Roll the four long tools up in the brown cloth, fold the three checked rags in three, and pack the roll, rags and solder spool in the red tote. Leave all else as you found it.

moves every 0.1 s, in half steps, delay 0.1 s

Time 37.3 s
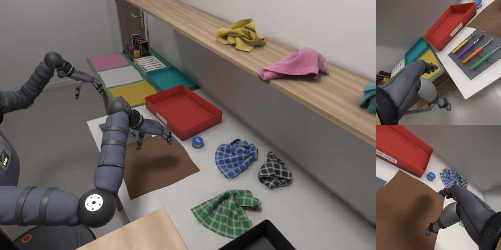C538 R467662427500600500591500542096t515488623i521606624m504606625r487607622l472604602e443637338 L377661512500600500409500458096t515512623i521394624m504394625r487393622l472396602e296666507

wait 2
Li501500500r500511501l500502501
Li502500500m501500500r500542494l502524507
Lm502500500r502564467l506554496
Li502500500r503552448l507562468
Lr502524454l504539454
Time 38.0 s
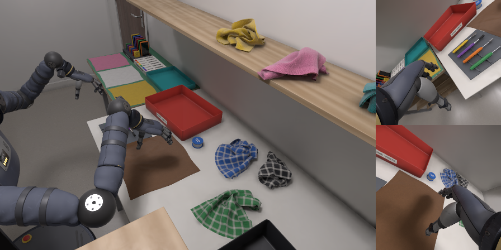C538 R467662427500600500591500542096t515488623i521606624m504606625r487607622l472604602e443637338 L377661512500600500409500458096t515512623i523395624m505394625r488435615l474421609e296666507

Lr501504475l502512462
hold
Lt500499500i500501500m500501500r500500496l501500495
R500500492 L503502495t500491501i500512501m500509500l500500498
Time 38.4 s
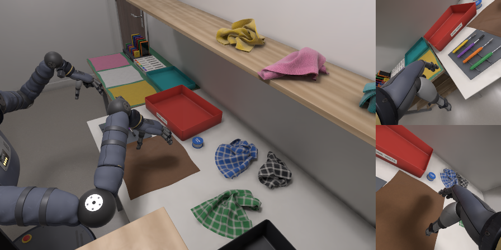C538 R467662427500600500591500542096t515488623i521606624m504606625r487607622l472604602e443637338 L377661512500600500409500458096t515512623i524395624m506394625r490460568l479461562e296666507

R500498480 L508504490t500489501i500515501m500512500e495488505
R502498465500498500500 L513508483500498500500t500485501i500513500m500512500l500500499e488476510
R503498451 L518512476500496500500t500487500i500511500m500512500e494478509
R505498440500498500500 L523516469500496500500t500487500i500512500m500512500e507488507
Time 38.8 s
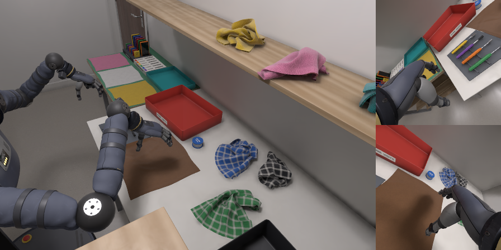C538 R467661423500600500591500542096t515488623i521606624m504606625r487607622l472604602e443637334 L379662511500600500409500458079t515501624i524409625m506405625r490460566l478461560e294663508

R506496434500498500500 L528516466500496500500t500486500i500513500m500512500
R505496430500496502500 L528518464500496500500t500487500i500512500m500512500
R505496428 L528518464500496498500t500489500i500505500m500512500
R505498428498498500500 L528518464500496498500t500498500i500505500m500505500
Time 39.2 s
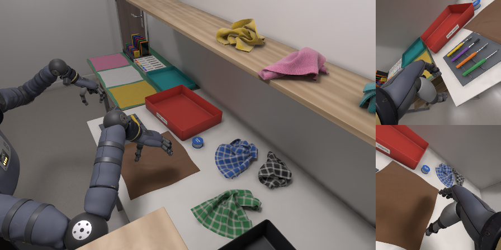C538 R468661409500600500590500544096t515488623i521606624m504606625r487607622l472604602e441638320 L385666503500600500411500455048t515485624i524424625m506420625r490460566l478461560e298661510

R505496430500498500500 L528518466500496500500t500498500m500505500
R505496430500496500500 L528520466500496500500t500501500i500501500m500501500
R505496430 L528518464500496500500t501491498i499504499m500506498r500500499l501500499
R505496430500498500500 L530518464500496500500t500498500i500501500m501501500r500500501l501500500
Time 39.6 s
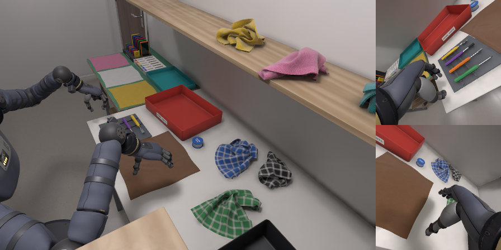C538 R469660393500600500589500546096t515488623i521606624m504606625r487607622l472604602e437638305 L391670496500600500412500452038t515480624i524428625m506427625r490460566l478461560e306665509

R505496430500496502500 L528518464500496500500t500492499i500505499m500504499r500500499l500500499
R506496432 L526518467500496500500t500502501i500499501m500499501r500500501l500500501
R504496436498498500500 L525518469
R504498444e468482451 L523516473500498500500t500504501
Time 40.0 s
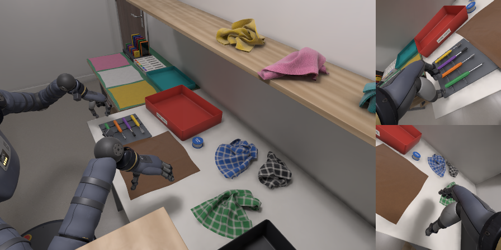C538 R470659377500600501588500548096t515488623i521606624m504606625r487607622l472604602e429636290 L397674488500600500414500449028t515474624i524431625m506430625r490460565l479461559e316669507

R502498455500498500500e470484457 L518512478500496500500
R502498465 L513508483l500500499
R501498475 L510506488
R501498486 L507504493
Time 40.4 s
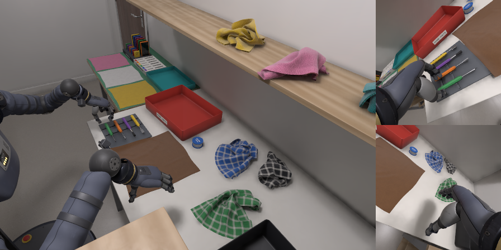C538 R471659367500600500587500549096t515488623i521606624m504606625r487607622l472604602e423633281 L402677483500600500415500448034t515478625i523429626m506429625r490460566l479461560e322672505

R501500494
hold
R500500500
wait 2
L500510500
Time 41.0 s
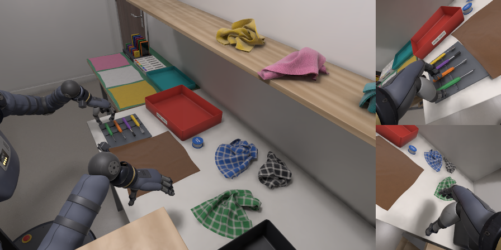C538 R471659365500600500587500549096t515488623i521606624m504606625r487607622l472604602e422633280 L403677482500600500415500448034t515478625i523429626m506429625r490460566l478461559e323673504

L500522500
L498534502
L498540502
L498540502
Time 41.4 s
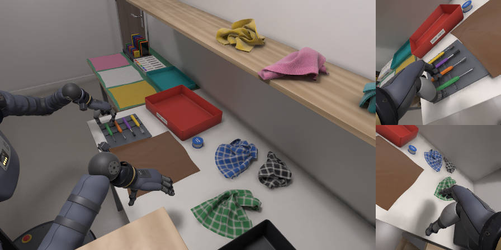C538 R471659365500600500587500549096t515488623i521606624m504606625r487607622l472604602e422633280 L403682482500600500415500448034t515478625i523429626m506429625r490460566l478461559e321674503

L500534500
L500524500
L500516500
L498510500
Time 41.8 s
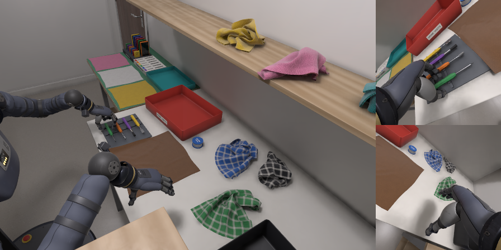C538 R471659365500600500587500549096t515488623i521606624m504606625r487607622l472604602e422633280 L402689482500600500415500448034t515478625i523429626m506429625r490460566l478461559e316676502

hold
L500500500
hold
Lt500494500i500506500m500504500
Lm500505500
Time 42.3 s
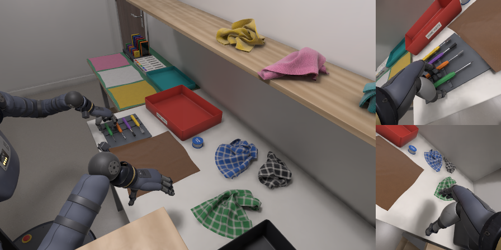C538 R471659365500600500587500549096t515488623i521606624m504606625r487607622l472604602e422633280 L402691482500600500415500448034t515478625i523429626m506429625r490460566l478461559e315676502

Lt500494500i500507500m500505500
Lt500494500i500507500m500505500
Lt500495500i500507500m500505500
Lt500495500i500507500m500505500
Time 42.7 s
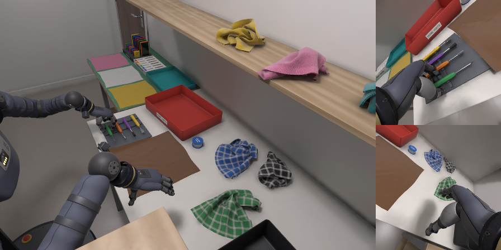C538 R471659365500600500587500549096t515488623i521606624m504606625r487607622l472604602e422633280 L402691482500600500415500448019t515470625i523437626m506435625r490460566l478461559e315676502

Lt500495500i500501499m500505500
Lt500495500m500501500
Lt499494500
Lt500497499i500505499m500503499
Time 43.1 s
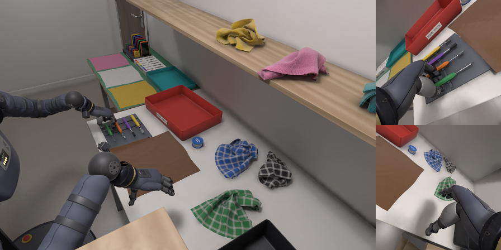C538 R471659365500600500587500549096t515488623i521606624m504606625r487607622l472604602e422633280 L403690482500600500415500448012t515465625i524438626m506438626r490460566l478461559e316676502

Lt501492497i499509498m500507497r500500498l501500499
Lt501486494i498512497m500510496r500500497l501500497
Lt502483494i498512497m500510496
Lr500500497
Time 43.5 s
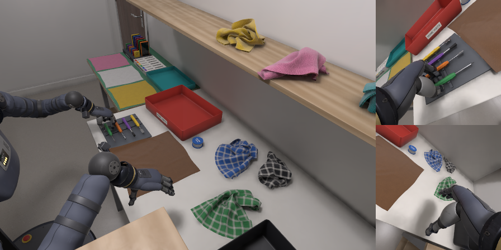C538 R471659365500600500587500549096t515488623i521606624m504606625r487607622l472604602e422633280 L402691482500600500415500448009t515465624i524440626m506440625r490460564l479461558e316676502

Lt502483494r500500497l501500498
Li498510496l501499498
Lr500500497l500499498
Ll500500498
Lr500499497l500500498
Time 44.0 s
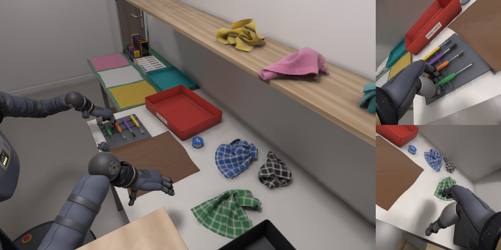C538 R471659365500600500587500549096t515488623i521606624m504606625r487607622l472604602e422633280 L402691482500600500415500448009t515465625i524441626m507440625r490460561l479460555e315676502

hold
hold
L500486500r500499498l500499498
L500470500
L505454495
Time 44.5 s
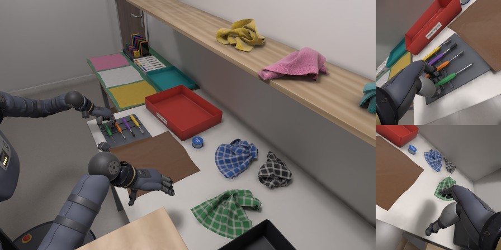C538 R471659365500600500587500549096t515488623i521606624m504606625r487607622l472604602e422633280 L402690482500600500415500448009t515465625i524441626m507440625r490459558l479460552e316676502

L512446488r499499499l500499499
L529452472
L544464455e588490492
L555480447e586482492
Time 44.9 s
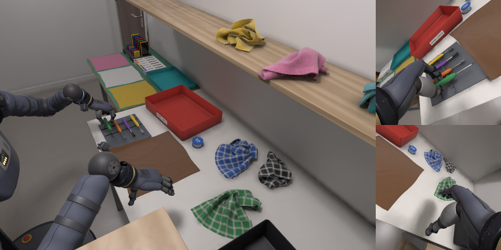C538 R471659365500600500587500549096t515488623i521606624m504606625r487607622l472604602e422633280 L406679479500600500415500448009t515465625i524441626m507440625r490458556l478458551e327674502

L561494448e578490481
L562500450
L562502452
L564504453500502498500
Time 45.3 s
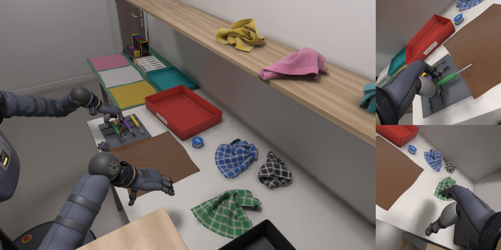C538 R471659365500600500587500549096t515488623i521606624m504606625r487607622l472604602e422633280 L419677468499600500415500448009t515465625i524441626m507440625r490458556l478458551e345672498

L564504453
L564504453
L564504451500502500500
L564506451
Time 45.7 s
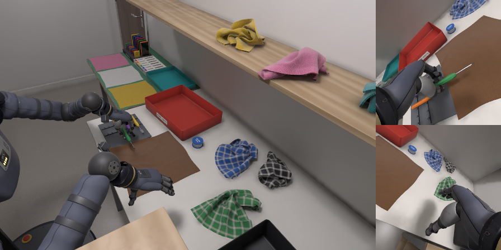C538 R471659365500600500587500549096t515488623i521606624m504606625r487607622l472604602e422633280 L433678457500600500414500448009t515465625i524441626m507440625r490458556l478458551e359672488

L563510454500502498500
L556512453t503482493r500499500e541484468
L549516456e536472483
L536528467e523476494
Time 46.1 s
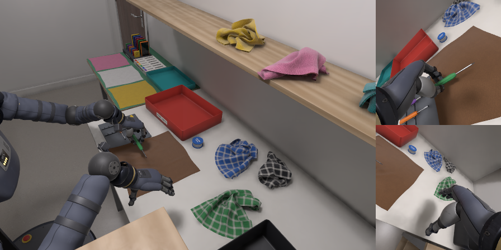C538 R471659365500600500587500549096t515488623i521606624m504606625r487607622l472604602e422633280 L447680447500600500414500450009t516465624i524441626m507440625r490458556l478458551e370669479

L524540475e510488498
L514540485e502500498
L508532490
L504526491
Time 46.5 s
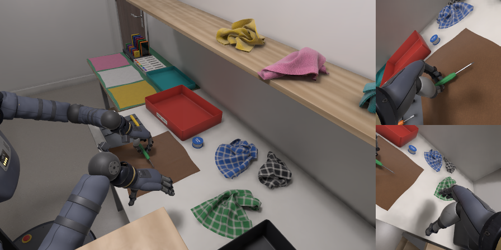C538 R471659365500600500587500549096t515488623i521606624m504606625r487607622l472604602e422633280 L453687441500600500414500450009t516465624i524441626m507440625r490457556l478458551e373666478

L503518493
L502508498
L500502500
hold
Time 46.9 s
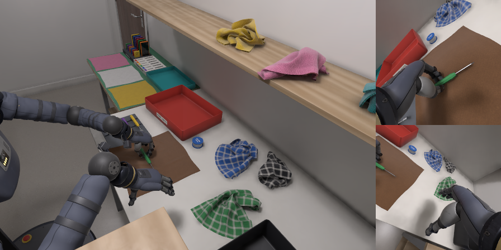C538 R471659365500600500587500549096t515488623i521606624m504606625r487607622l472604602e422633280 L454692439500600500414500450009t516465624i524441626m507440625r490457556l478458551e373667477

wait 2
L500500500
L500502500
L500504500
L500506500
L500506500
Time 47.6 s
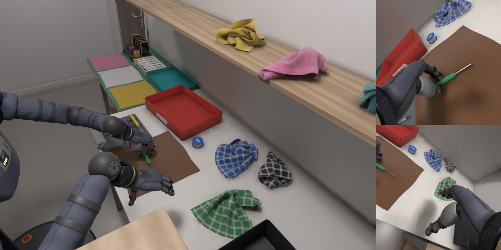C538 R471659365500600500587500549096t515488623i521606624m504606625r487607622l472604602e422633280 L454692439500600500414500450009t516465624i524441626m507440625r490457556l478458551e373668477

L500506500
L500506500t501483494
L498506500
L500500500500500500500
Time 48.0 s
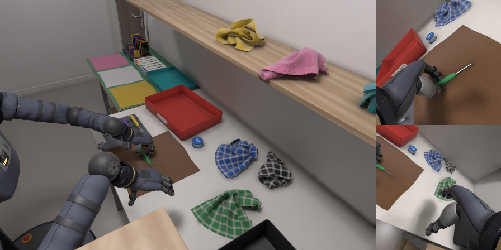C538 R471659365500600500587500549096t515488623i521606624m504606625r487607622l472604602e422633280 L454693439501600500414500450009t516465624i524441626m507441625r490457556l478458551e373668477

hold
hold
hold
hold
hold
